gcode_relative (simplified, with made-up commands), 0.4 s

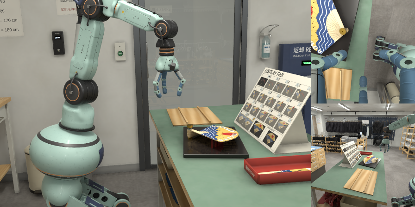R 327 -221 204, 0 0 -100, -90 43 0, 75, tips 0 -46 146, 40 22 147, -39 23 147. Base. Camera 115 -1495 452, 12 97 -22, 99 -13 -3

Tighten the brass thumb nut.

M2
